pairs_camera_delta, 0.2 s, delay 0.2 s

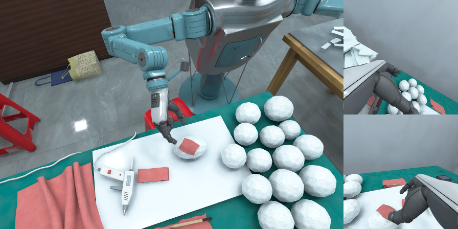R 20 49 582, 54 64 54, -40 76 -51, 38, tips 15 10 124, 15 84 125, 6 44 74. L 515 -196 490, -71 70 2, -69 -71 15, 96, tips 15 12 123, 21 -106 124, 4 -106 125. Camera 677, -3 -56 -83

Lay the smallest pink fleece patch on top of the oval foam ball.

R: position x=-12 y=-22 z=-25 rotation rx=-7.0 ry=-0.4 rz=+0.6 grip=+1 thumb thumb_x=+0 thumb_y=+0 thumb_z=+0 index index_x=+0 index_y=+0 index_z=+0 middle middle_x=+0 middle_y=+0 middle_z=+0 | L: position x=+0 y=+0 z=+0 rotation rx=+0.0 ry=+0.0 rz=+0.0
